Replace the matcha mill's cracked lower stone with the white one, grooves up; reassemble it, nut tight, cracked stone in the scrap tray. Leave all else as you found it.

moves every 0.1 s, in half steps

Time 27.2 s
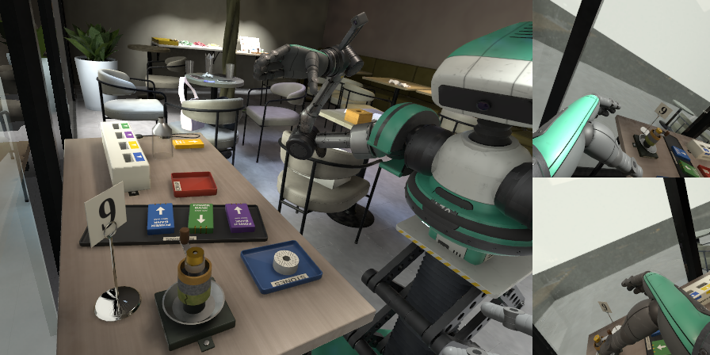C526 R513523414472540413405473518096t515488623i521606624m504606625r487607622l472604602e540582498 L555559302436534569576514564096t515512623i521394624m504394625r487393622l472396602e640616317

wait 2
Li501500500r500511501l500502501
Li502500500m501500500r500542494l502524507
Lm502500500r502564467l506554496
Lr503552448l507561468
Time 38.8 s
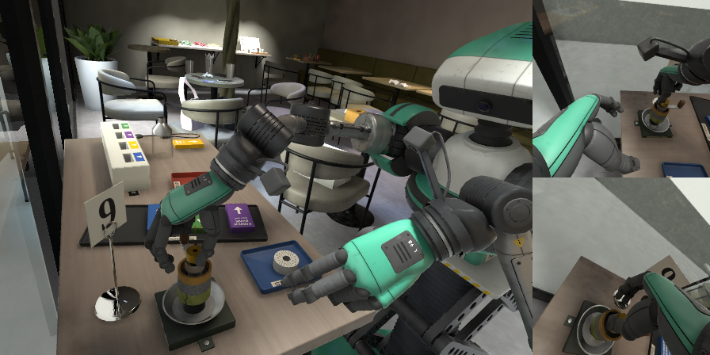C526 R481583345499600500406499466031t520526624i524572625m506572625r490540566l479540559e530550434 L525572335456577547573500569081t515502624i524405626m506405625r490460566l479461560e617601311

R512498531t498493501
R513496518t496496500
R512496508t496499500
Rt497501500
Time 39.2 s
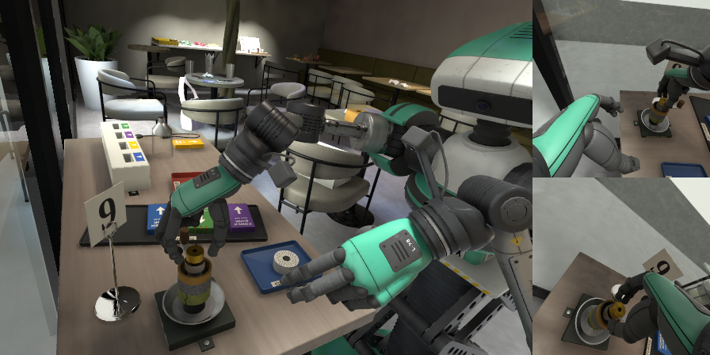C526 R483583349499600500406499466036t516520625i524572625m506572625r490540566l479540559e529550439 L525573335456577547573500569081t515502624i524405626m506405625r490460566l479461560e617601311

hold
R500498500
R499498499t500501500
R493502496
R484506496
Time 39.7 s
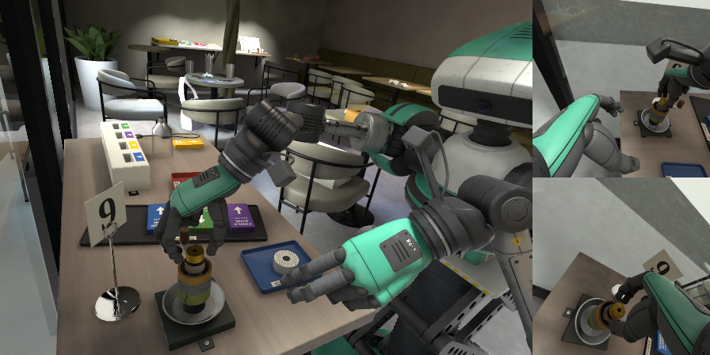C526 R483583348499600500406500466034t515522625i524572625m506572625r490540566l479540559e529550439 L525572335456577546573500569081t515502624i524405626m506405625r490460566l479461560e617601311

R478506506
R471502516
R464502512
R460502498t501507499
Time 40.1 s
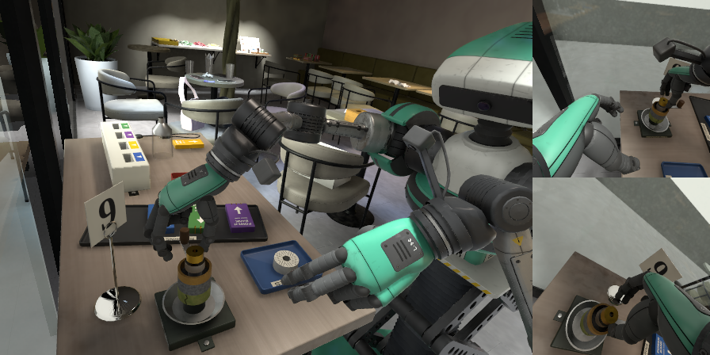C526 R477583350499600501406500466039t513518625i524572625m506572625r490540566l479540559e529551439 L525572335456577546573501569081t515502624i524405626m506405625r490460566l479461560e617601311

R470502474t502507499
R485500461t504506499
R510498457t505504500
R530498468t506499500
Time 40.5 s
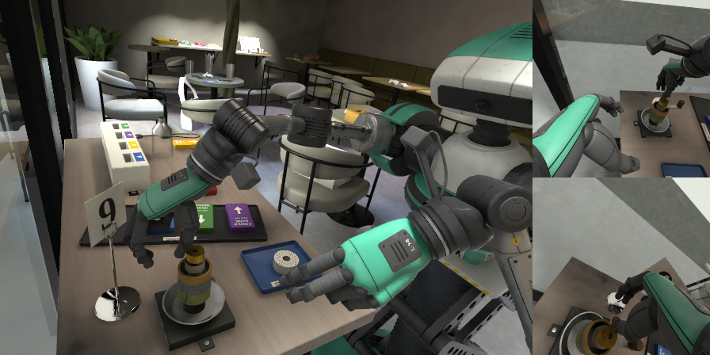C526 R473584345500600500406500466027t513529623i524572625m506572625r490540566l479540559e532550430 L525573335456577546573500569081t515502624i524405626m506405625r490460566l479461560e617601311

R541500486t504495501
R538500509t501494501
R528500526t499494501
R515500534t498495501
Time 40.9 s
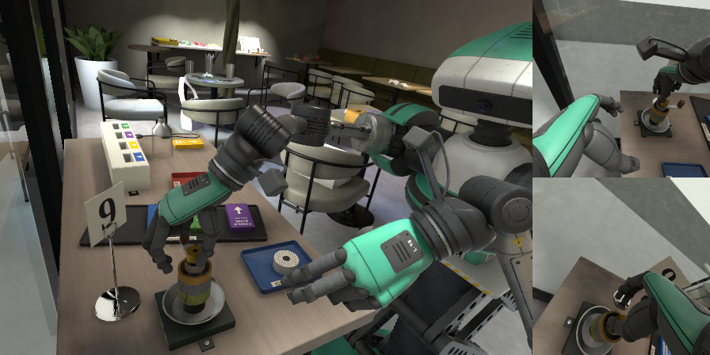C526 R481584345499600500406499466033t519523624i524572625m506572625r490540566l479540559e530550434 L525572335456577547573500569081t515502624i524405626m506405625r490460566l479461560e617601311

R512496528t496497501
R515494517
R511494505t497501500
Rt499502499
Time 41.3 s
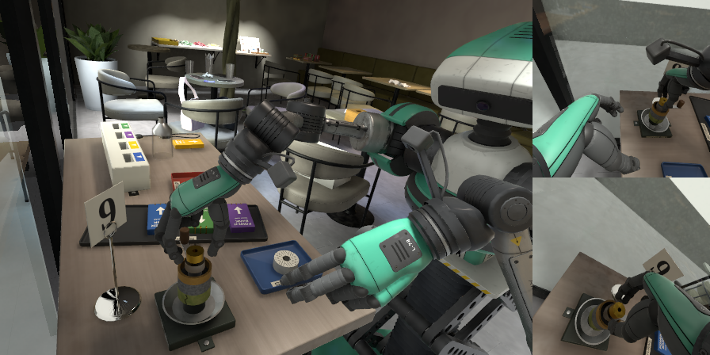C526 R483583349499600500406499466036t515520625i524572625m506572625r490540566l479540559e529550439 L525573335456577547573500569081t515502624i524405626m506405625r490460566l479461560e617601312

hold
hold
Rt500502500i500498500m500498500
Rt500504500i500496500m500496500
Ri500496500
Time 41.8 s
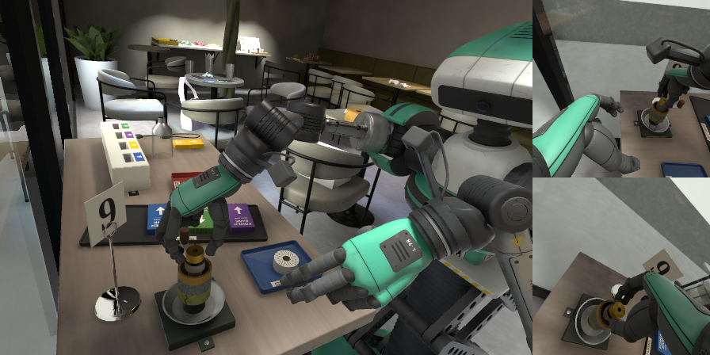C526 R483583349499600500406500466029t515525624i524569625m506569625r490540566l479540559e529550439 L525573335456577546573500569081t515502624i524405626m506405625r490460566l479461560e617601311

Rt500504500i500496500m500496500
Rt500503500i500496500m500496500
Rt500503500i500496500m500496500
Rt500498500i500496500m500496500
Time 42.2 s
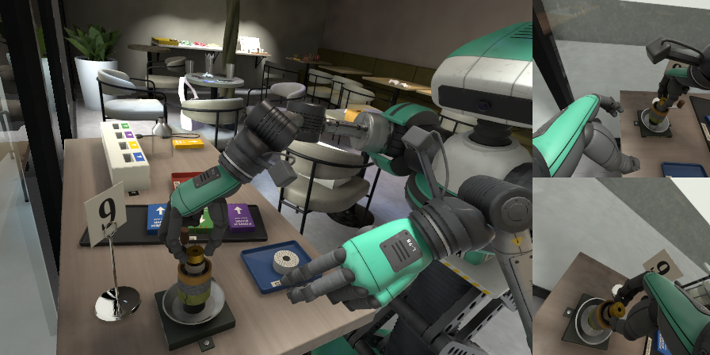C526 R483583349499600500406500466023t515527624i524565625m506565625r490540566l479540559e529550439 L525572335456577546573500569081t515502624i524405626m506405625r490460566l479461560e617601311

R501498501500496500500i500495500m500501500
R501498501500478500500t500503500i500499500m500499500
R501500501500458500500t501511498i499497499m500497499r500500498l500500499
R500500500500440500500t501516497i498494498m500493498r500500497l500500497
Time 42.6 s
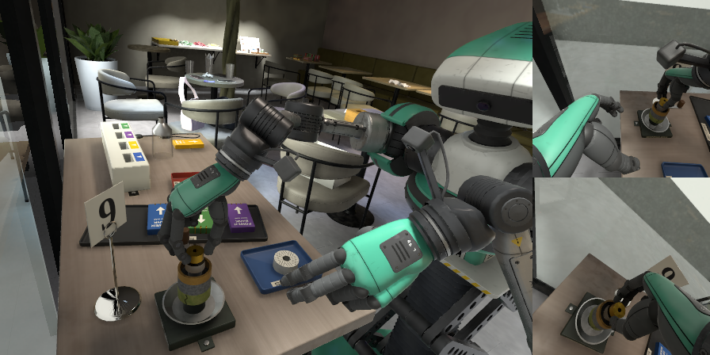C526 R483583349499600500414500449021t515528624i524563625m506565625r490540565l478540559e528551442 L525573335456577547573500569081t515502624i524405626m506405625r490460566l479461560e617601311

R500496500500436500500t501512497i499495498m500495498l501500497
R500482500500456500500t500512497i499494498m500494498r500500497
R500466503t500514496i499493498m500493497r500500497l501501498 L497500500
R499454516t500515496i499492498m500492497l500500498 L486504503500498500500
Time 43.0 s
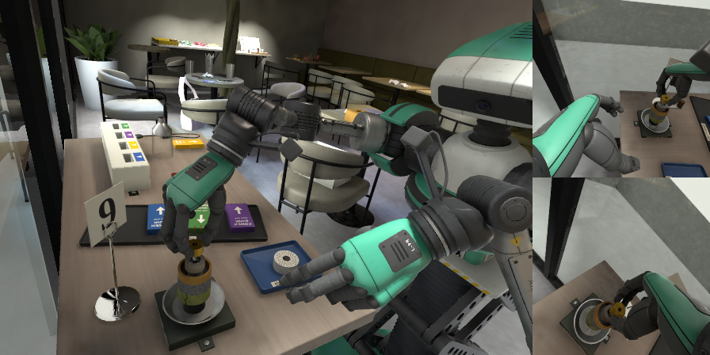C526 R483579349499600500430500429020t515529624i524563625m506564625r490540561l479540555e527551445 L524573335456577546573500569081t515502624i524405626m506405625r490460566l479461560e617601312

R498456537499504499500t500510497i499495498m500494498r500500497l500500498 L469508509
R493474571499508499500l500500498 L444516518500496500500
R490494598500510500500i499496499r500501497l500501498 L421520525500494500500
R487512612500512500500t501511497l500501498 L409526529500492500500
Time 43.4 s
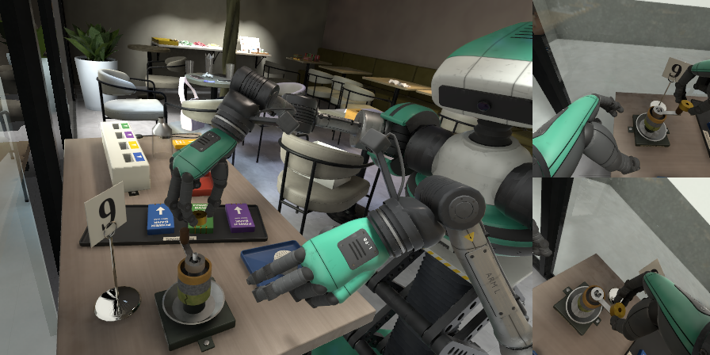C526 R482574364499600500426499432020t515528624i524563625m507564625r490541558l479540553e526550456 L512576339455577545571500571082t515502624i524405626m506405625r490460566l479461560e611600315

R489524611500512500500t501513496i499495498m499493497r500501498l500501498 L403526529501492501500
R491550594501514499500t501515496i499493498 L407526528501492501500
R493576571501514499500m499492497r499501499l500501499 L416522525e457474525
R495600543501514499500t501513497i499494499m500493498 L435518519499494501500e470468508
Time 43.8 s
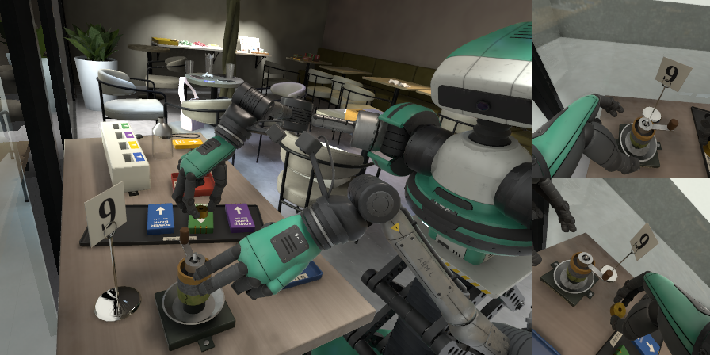C526 R479586381499600500420499440020t515529624i524563625m506564625r490542557l478542551e527555474 L494581344453577544568499573082t515502624i524405626m506405625r490460566l479461560e601596322

R496610518501512499500t500510498i499496499m500495498r500501499 L456512511e482476502
R499608504501510499500r500501499 L479506505
R500600500500508500500
R500576500500506500500
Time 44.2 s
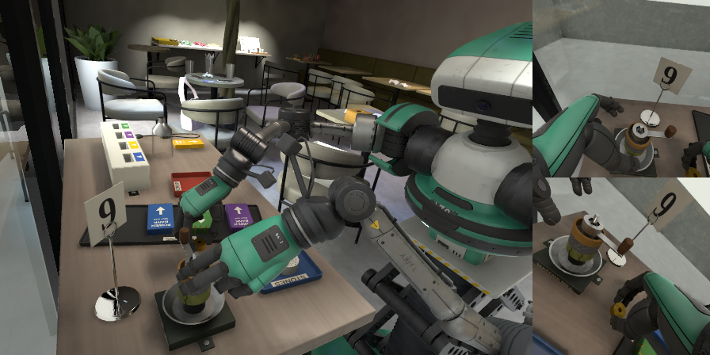C526 R479607382500600500416500445020t515528624i523563625m506564625r490542556l478542551e528563478 L490583345452577543567500575082t515502624i524405626m506405625r490460566l479461560e598593322

R501552501
R500524500t501511497m500494498 L500498500
hold
hold
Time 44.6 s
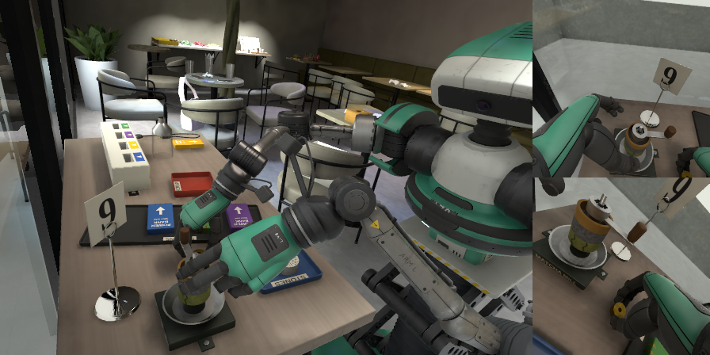C526 R479612382500600500416500446020t515529624i523563625m506565625r490543556l478542551e528566478 L489583345452577543567500575082t515502624i524405626m506405625r490460566l479461560e598593322

Rt500510497r500501500
hold
hold
hold
R500496500
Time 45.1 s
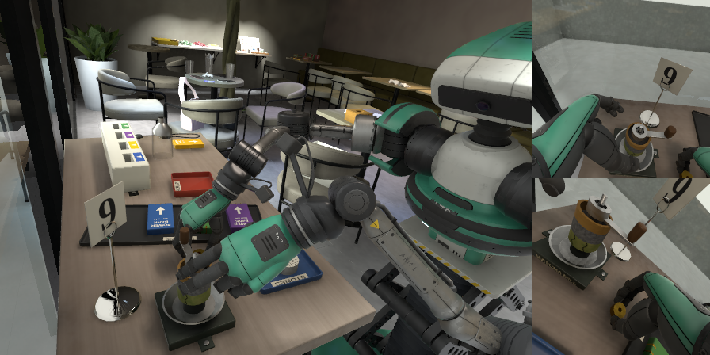C526 R479612382500600500416500446020t515528624i523563625m506564625r490543556l478542551e528566478 L489583345452577543567500575082t515502624i524405626m506405625r490460566l479461560e598593322

hold
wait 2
R501500501
R501504501
R501506501
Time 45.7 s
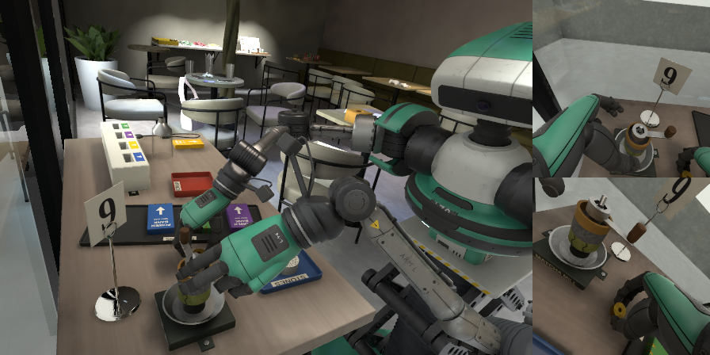C526 R479612383500600500416500446020t515528624i523563625m506564625r490543556l478542551e528566478 L489583345452577543567500575082t515502624i524405626m506405625r490460566l479461560e598593322

R500508500
R500508500
R500510500
R501510499
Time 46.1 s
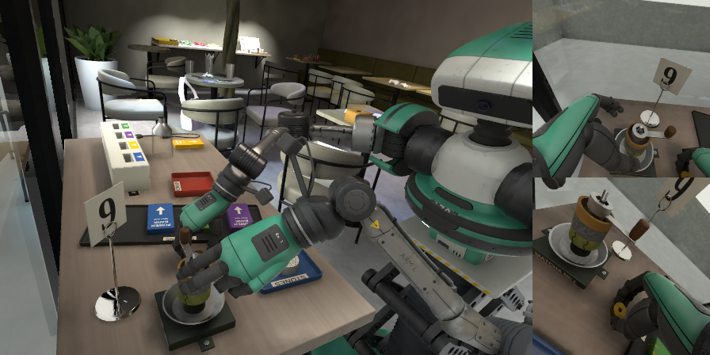C526 R479613382500600500416500446020t515528624i523563625m506564625r490543556l478542551e528566478 L489583345452577543567500575082t515502624i524405626m506405625r490460566l479461560e598593322

R500498500t500512497
Rt500513497i500495499m500493498
R500500500500500500500
R501500501m500493497
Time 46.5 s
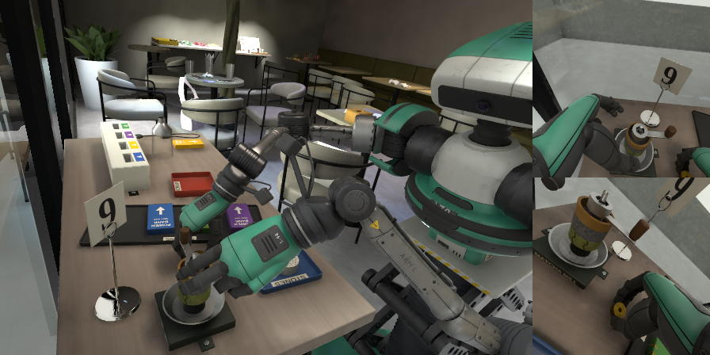C526 R479613382500600500416500446020t514528624i524562625m506564625r490543556l478542551e528566477 L489583345452577543567500575082t515502624i524405626m506405625r490460566l479461560e598593322

hold
hold
Rt500509498i499497499m500495498 L492510506t500495500i500502500m500503500e500494494
Rt500503500i500499500m500498500 L483524512t500494500i500504500m500505500e500490492
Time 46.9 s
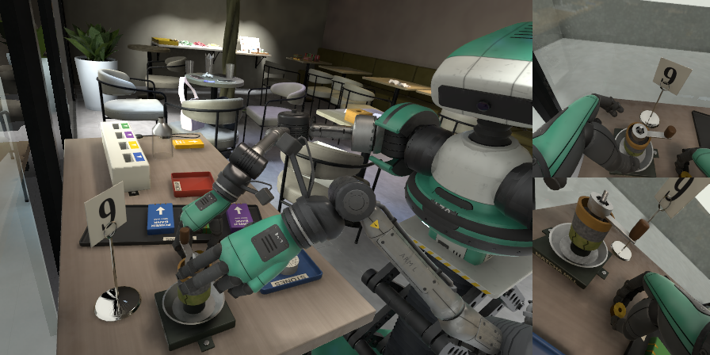C526 R479613383500600500416500446020t514528624i524562625m506564625r490543556l478542551e528566478 L489583346452577543567500575080t515501624i524406626m506405625r490460566l479461560e598592322

Rt500499500i500501500m500501500 L476538519t500494500e496496502
R500496500t500499500i500502500 L472542523t500494500i500503500m500505500
R500484500t500498500i500502500m500502500 L474540522t500494500i500504500m501505500
R501470499499502501500t500498500i500503500m500503500 L481528515t500495500m501505500
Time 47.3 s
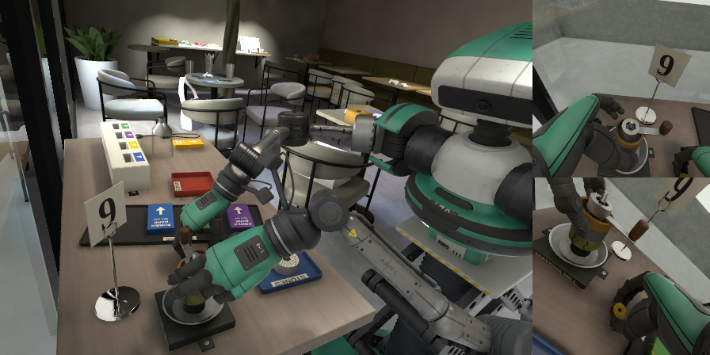C526 R479612383500600500416500446024t514526624i524564625m506566625r490543556l478542551e528566478 L484591350452577543567500575067t515493624i524410626m506412625r490460566l479461560e597593324

R503452500494506500500t500494500i500508500m500506500r500499502l500499501 L492514509t500495500i500504500m500505500
R503444500490512499500t501489500i500513500m500511500r500498503l500498504 L499506504t500495500i500504500m500505500
R503450500484520496500t501485500i500516500m500515500r500496505l501497504 L501500501m500505500
R504466498480526495500t501483500i500517500m500517500r500499506l501499505 Lt500496500i500504500m500505500
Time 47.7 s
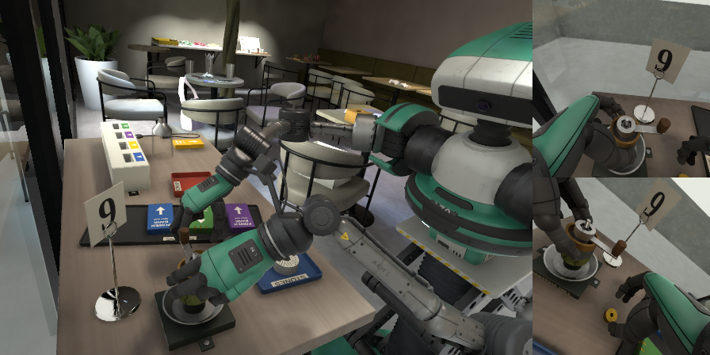C526 R480603382501600494412498453046t515516625i524577626m506577625r490541559l478540554e528563479 L483593351452577543567500575056t515487624i523415626m506418625r490460566l479461560e596593325

R503472500477530495500t500482500i500517500m500518500r500500504 Lt500496500i500504500m500505500
R504474501476530496500i499513500r500501503l500500503 Li500504500m500505500
R504472501476530496500r500500502 Lt500501500i500504500m500501500
R506474500474532495500r500500502l500500502 Li500505500
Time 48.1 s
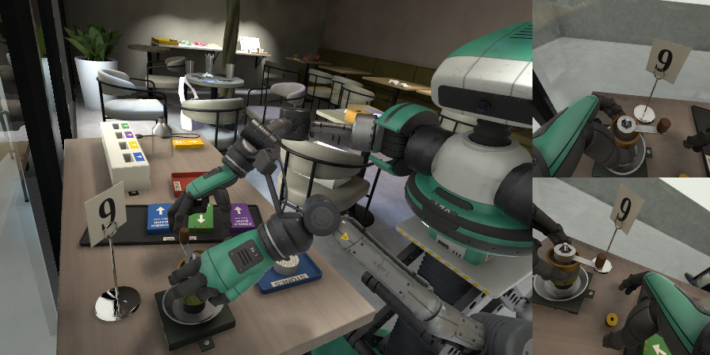C526 R480597382501597477404494473081t515498625i524595626m506595625r490541564l478539558e529564482 L483593351452577543567500575050t515486624i523420626m506421626r490460566l479461560e597593325

R506474500476532494500 Li500505500
R506474500477530495500r500500501 Li500505500
R504474498477530495500 Lt500495500i500503500m500503500
R504476498477528495500 Lt501483498i499507498m500508498r500500497l500500498
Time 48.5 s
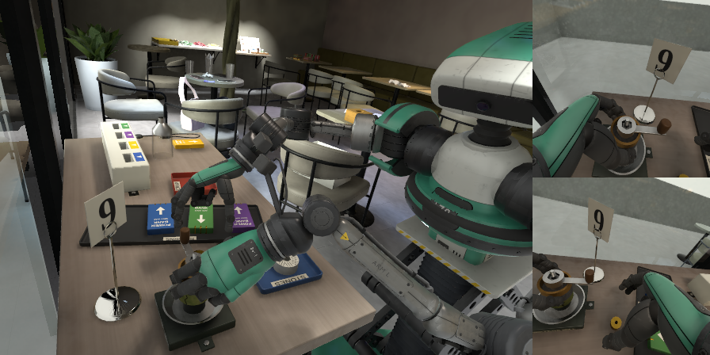C526 R481592381498593463400495493082t515498625i523595626m506595625r490541565l478539559e529564483 L482593351452577543567500575050t515487624i524423626m506421625r490460566l479461560e597593325

R506478500479526496500 Lt502473495i499513498m499513497
R504480501483522498500 Lt502471494i499515497m499513496r500500497l501500497
R504486498489516497500 Lt502470493i499516497m500514496r500500497
R501490499491510497500 Lm500515496r500500497l501499497
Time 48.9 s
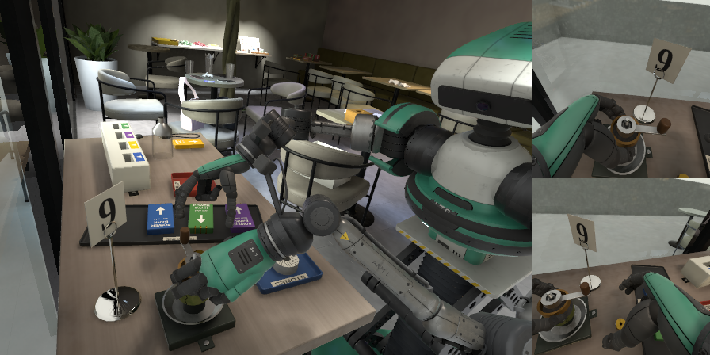C526 R481588380493587451401498511082t515498625i523595626m506595625r490541565l478540559e529564484 L483593351452577543567500575045t515484624i524424625m506423625r490460563l479461557e597593325

R501494499 Lt503471493i498516497r500500497
Lr500500497l500500498
R501500501500500500500 Lr500500497l500500498
R501500501
Lm500514496r500499498l500499498
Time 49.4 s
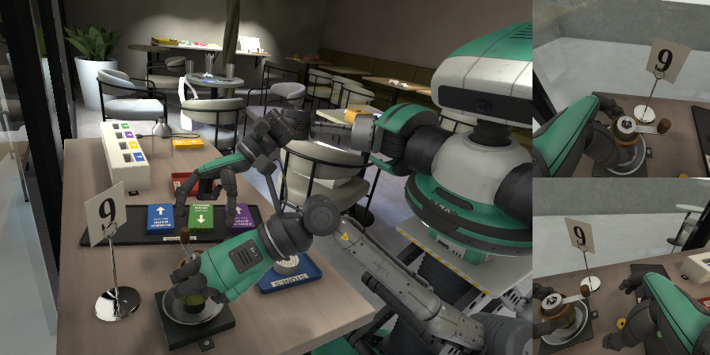C526 R482587380492586449401500514082t515498625i523595626m506595625r490541565l478540559e529564484 L483593351452577543567500575045t514484624i524424625m506424625r491460558l479460553e597593325

hold
hold
Lt504471493r499499499l500499499
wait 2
L501480501r500499499
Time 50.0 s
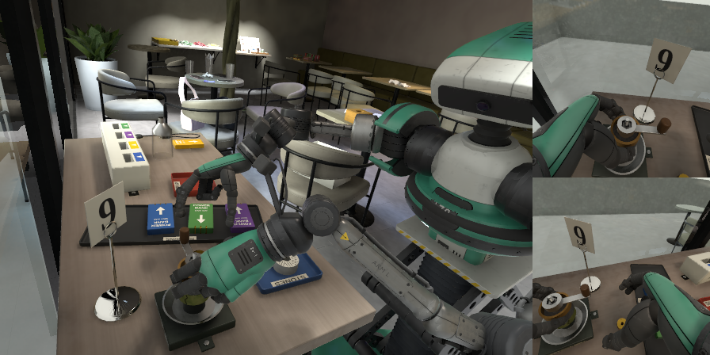C526 R482587380492586449401500514082t515498625i523595626m506595625r490541565l478540559e529564484 L483593351452577543567500575045t515484624i524424626m506424625r490459557l478458551e597593325

L501462501
L501440501e486466492
L503428500e485450483
L506420500e485446483
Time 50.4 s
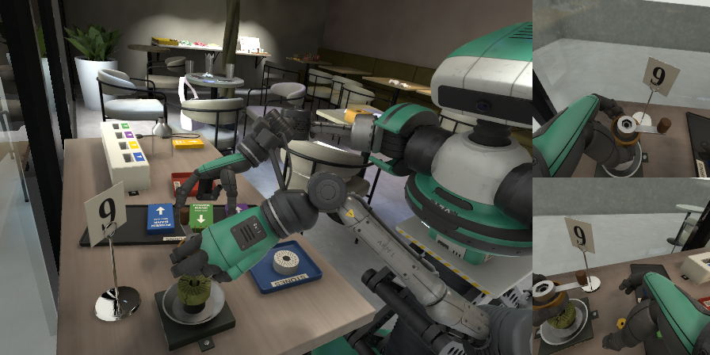C526 R482587380492586449401500514082t515498625i523595626m506595625r490541565l478540559e529564484 L483582351452577543567500575045t515484624i524424626m506424625r490458556l478458551e594587323

R501498499 L513422498e490456488
R502500486 L542444488500502500500
R505500469 L574464477500504500500
R509502445 L595486467500506500500
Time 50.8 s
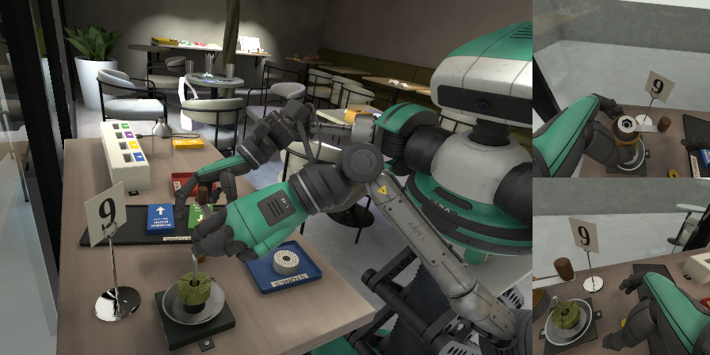C526 R482587376493586449401500514082t515498625i523595626m506595625r490541566l478540559e529565481 L493572348453577543568500574045t515484624i524424626m506424625r490458556l478458551e596583318

R511502425 L602496465
R509502418 L604502466501506499500
R509502423 L602502468501506499500
R507502440 L597500471500506500500e575518456
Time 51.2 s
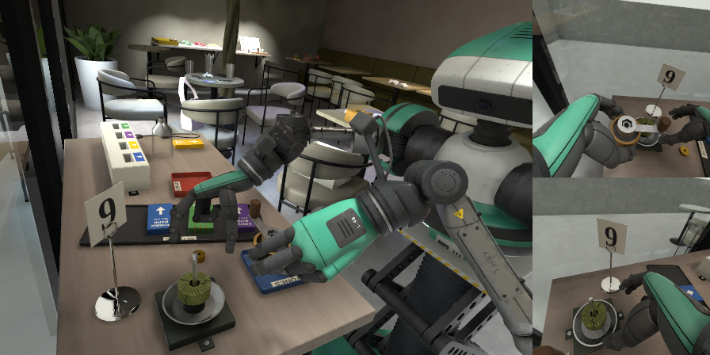C526 R484588360493586449401500514082t515498625i523595626m506595625r490541566l478540559e526565467 L513572341454576545570500571045t515484624i524424626m506424625r490458556l478458551e610590309

R506502459 L588500474500506500500
R502500480 L569500480
R503500494 L546500486500504497500
L522500494
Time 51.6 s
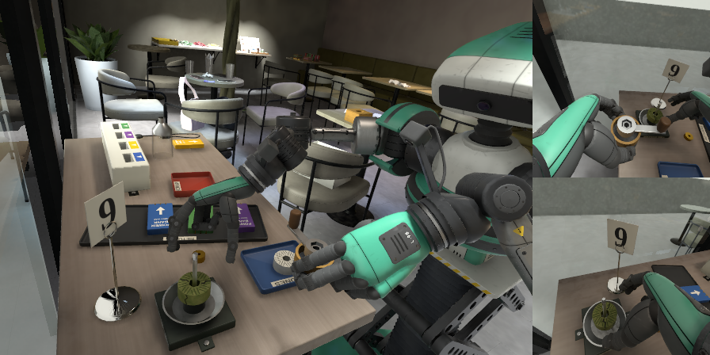C526 R485588356492586449401500514082t515498625i523595626m506595625r490541566l478540559e525565461 L525572337455577546572500569045t515484624i524424626m506424625r490458556l478458551e622592303

hold
hold
hold
R498510493t500502500i500498500m500497500
R498526484t500504500i500496500m500495500
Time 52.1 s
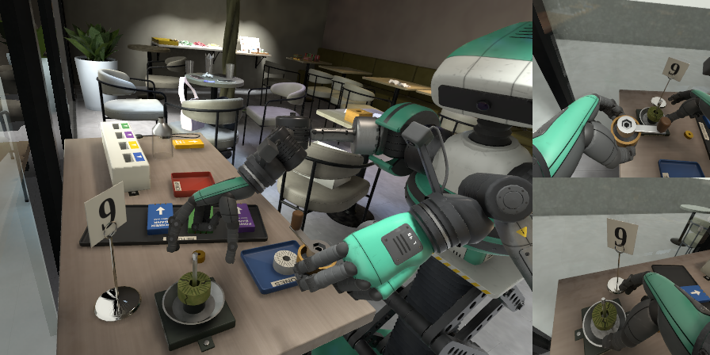C526 R484589356492586449401500514081t515498625i523595626m506595625r490541566l478540559e525565461 L526572337456577546572500569045t515484624i524424626m506424625r490458556l478458551e622592302

R497542475
R496546472t500504500i500496500m500495500
R495542473t500504500i500496500m500495500
R498532479i500496500m500495500
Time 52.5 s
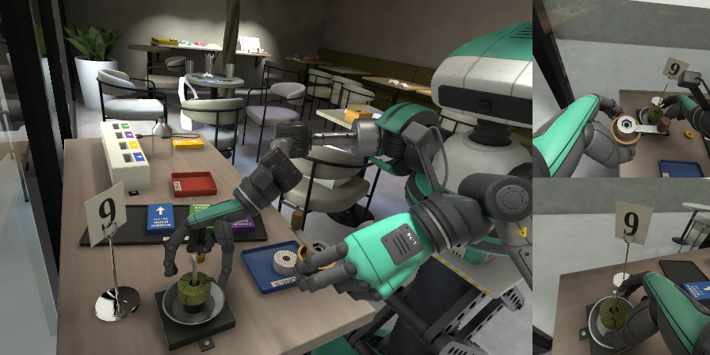C526 R484598351493586449401500514070t515503625i523590626m506588625r490541566l478540559e526568456 L526572337456577546572500569045t515484624i524424626m506424625r490458556l478458551e622592302

R498516490t500504500i500496500m500495500 Lt502471493r500499500
R500504497t500504500i500496500m500495500
Ri500496500m500495500
Rt500503500i501496500m501495500
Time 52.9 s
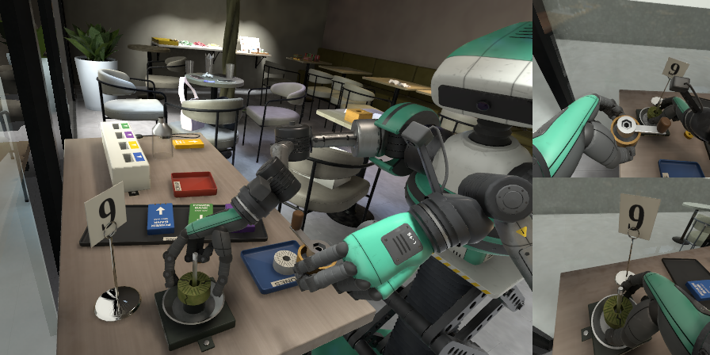C526 R483600349492586449401500514062t515507625i523585626m506583625r490541566l478540559e526569455 L526572337456577546572500569045t515484624i524424626m506424625r490457556l478458551e622592302

Rt500504500i501496500m501495500
Ri500495500m500495500
Rt500504500i500495500m500495500
Rt500504500i500495500m500499500
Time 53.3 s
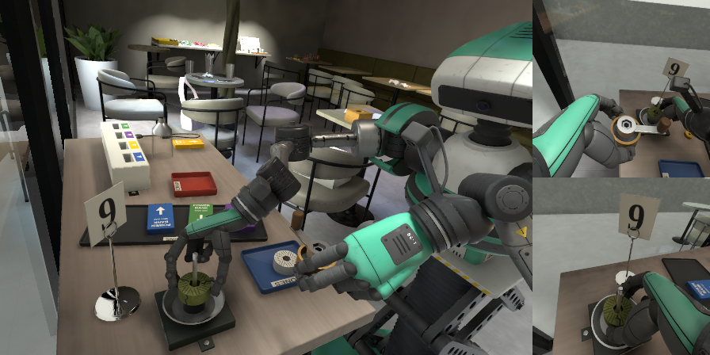C526 R483600349492586449401500514053t515511625i524580626m506577626r490541566l478540559e526569455 L526572337456577546572500569045t515484624i524424626m506424625r490457556l478458551e622592302

Rt500504500i500495500
Rt500499500i500494500
Rt500505499i500497499m500496499
Rt501515498i499493499m499491498r500500498l501500498
Rt502526496i498489498m499487497r500500497
Rt502527495i498488498m499487496l501500497 L503496500
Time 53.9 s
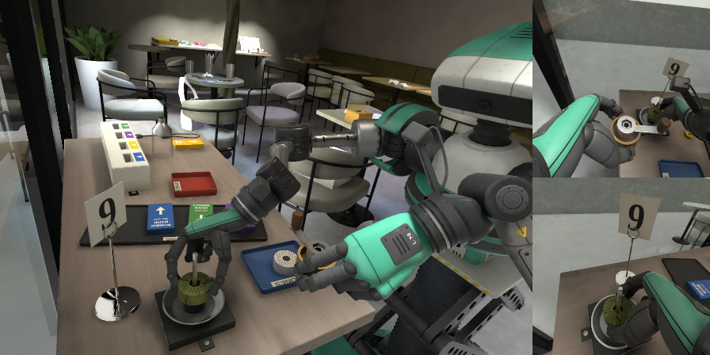C526 R483600349492586449401500514047t515514624i524576625m506576625r490541564l479540558e526569455 L526572337456577546572500569045t515484624i524424626m506424625r490457556l478458551e622592302

Rt502527494i499486497m500485496r500500497
Ri499485497r500500497l500500498
Rl500500498 L501498501
R501496501r500500497l500500498
R501482501
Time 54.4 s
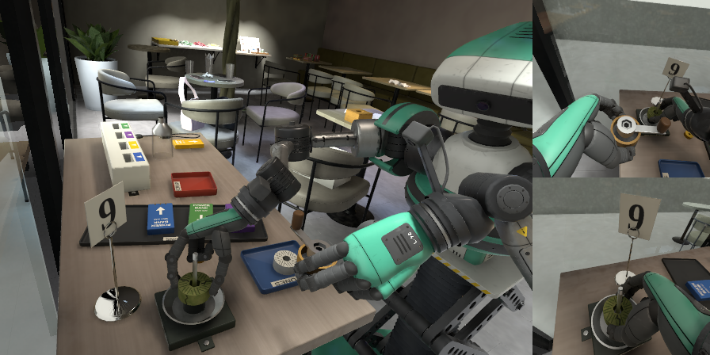C526 R483600349492586449401500514046t515514624i524576625m506576625r490541560l479540554e526569455 L526572337456577546572500569045t515484624i524424626m506424625r490457556l478458551e622592302

R501462501r500501497l500501498
R503436500
R503418500
R501406501r499501498l500501498
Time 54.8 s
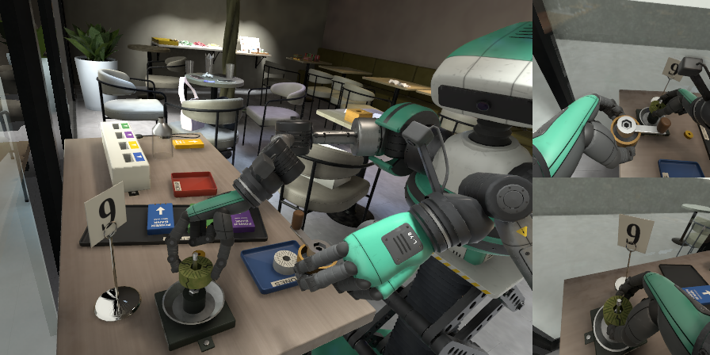C526 R483592349492586449401500514046t515514624i524575625m506575625r490541557l479541553e526565454 L526572337456577546572500569045t515484624i524424626m506424625r490457556l478458551e622592302

R502406507500502500500
R497426535500504500500
R489452570500508500500
R483480599500510500500
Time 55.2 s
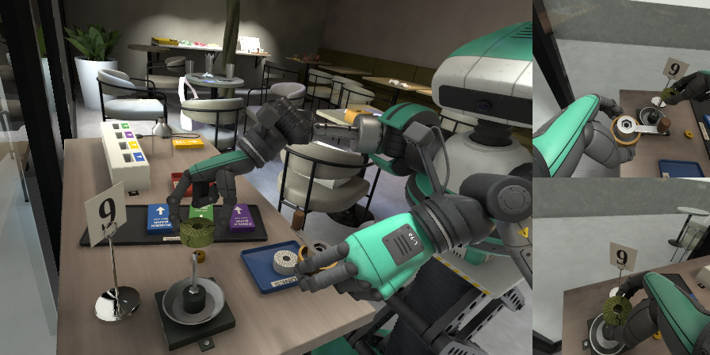C526 R482575356491586449401499517046t515514624i524575625m506575625r490542556l478541551e525558458 L526572337456577547572500569045t515484624i524424626m506424625r490457556l478458551e622592302

R480496611500512500500
R482506612500512500500
R482508612500512500500
R482506612500512500500
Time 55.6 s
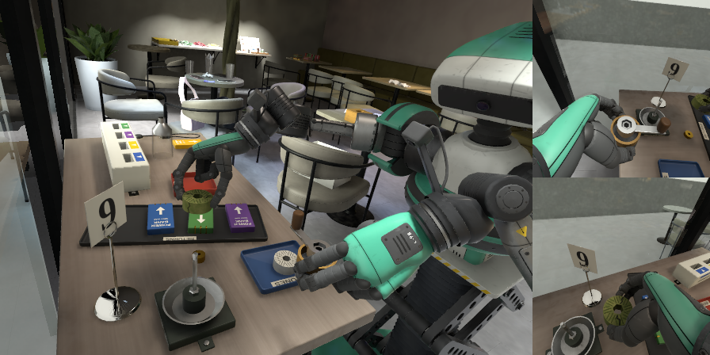C526 R478575378486586450403499525046t515514624i524575625m506575625r490542556l478541551e527560477 L526572337456577547572500569045t515484624i524424626m506424625r490457556l478458551e622592302

R482506612501512499500
R480506611501512499500
R480506611499514499500
R480506611500514500500
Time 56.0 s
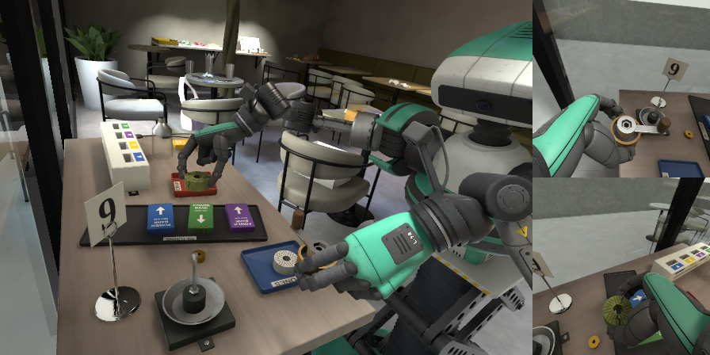C526 R473576401482585451406500534046t515514624i524575625m506575625r490542556l478541551e534561494 L526572337456577547572500569045t515484624i524424626m506424625r490457556l478458551e622592302

R483506611500512500500
R483506611500512500500
R482506612500512500500
R480506611501512499500 Lm500513497
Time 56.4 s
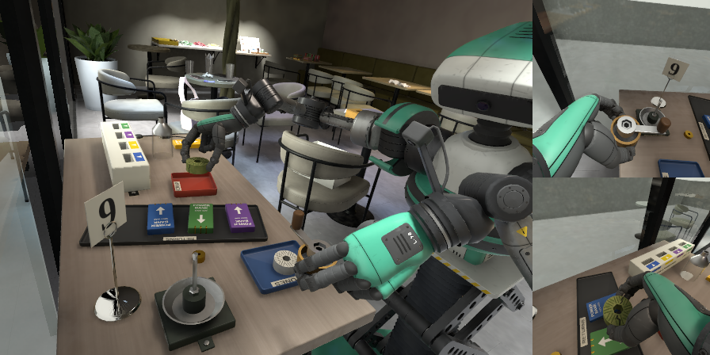C526 R469578424478585453409500542046t515514624i524575625m506575625r490542556l478541551e544560508 L526572337456577547572500569045t515484624i524424626m506424625r490457556l478458551e622592302

R480506611501512499500
R480510611500514500500
R481518609500514500500
R484536601500512500500
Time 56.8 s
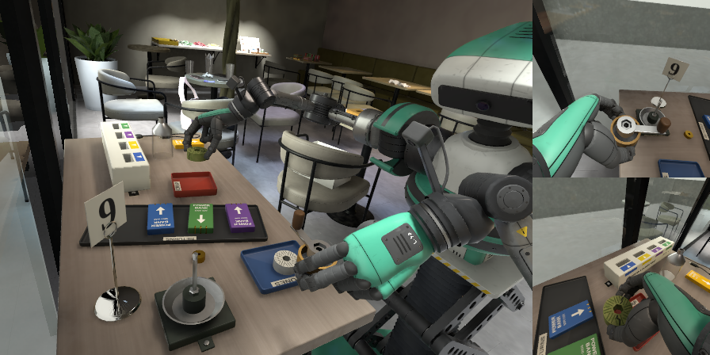C526 R464581446474586455413500550046t515514624i524575625m506575625r490542556l478541551e555558518 L526572337456577547572500569045t515484624i524424626m506423625r490457556l478458551e622592302

R485558588500510500500
R489578561
R492586537501504501500
R498572517
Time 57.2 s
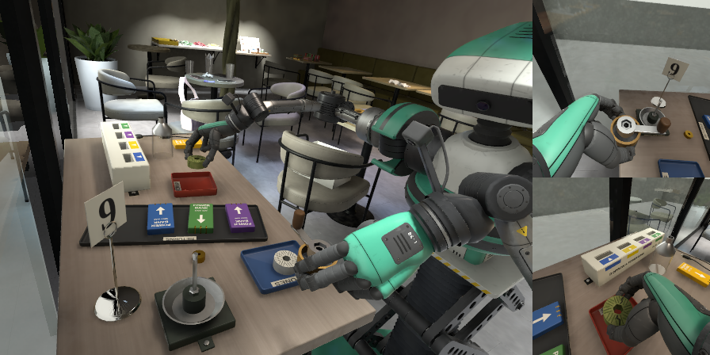C526 R462595459472586457416500554046t515514624i524575625m506575625r490542556l478541551e562557523 L526572337456577546572500569045t515484624i524424626m506423625r490457556l478458551e622592302

R500550506
R501526501
hold
hold
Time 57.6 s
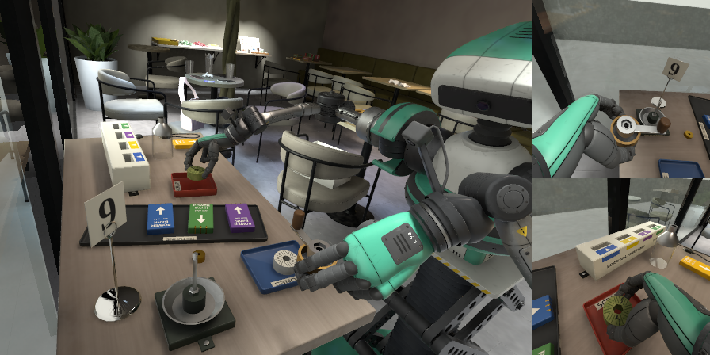C526 R462602460472586457416499554046t515514624i524575625m506575625r490542556l478541551e562557523 L526572337456577546572500569045t515484624i524424626m506423625r490457556l478458551e622592302

hold
R500508500
R499522501500498500500
R499532501t501527494m500486496r500501500
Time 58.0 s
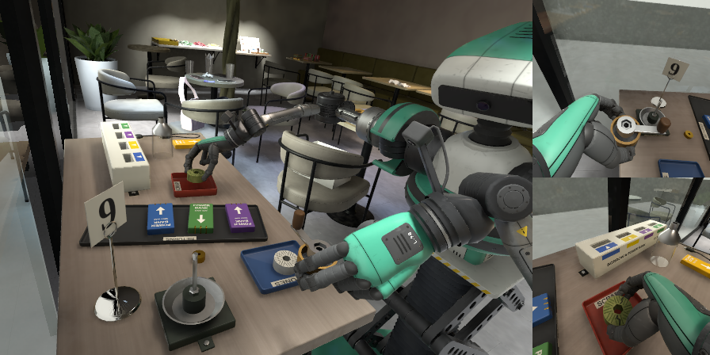C526 R461605460472586457416500554046t515514624i524575625m506575625r490542556l478541551e562557523 L526572337456577546572500569045t515484624i524424626m506423625r490457556l478458551e622592302

R500534500
R501530499
R501526499
Lt504471493
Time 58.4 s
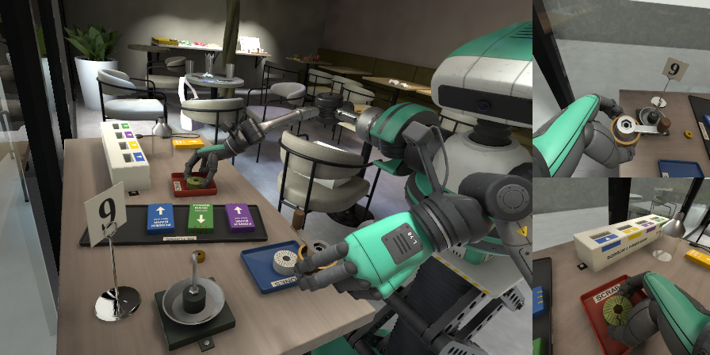C526 R461611460472586457416500554046t514514624i524575625m507575625r490543556l478541551e561558523 L526572337456577546572500569045t515484624i524424626m506423625r490457556l478458551e622592302

R500504500
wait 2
Rt501521497i499490498m500490497
Rt500507499i500497499m500496499
Rt500499500i500501500m500501500
R500496500t500499500i500501500m500501500
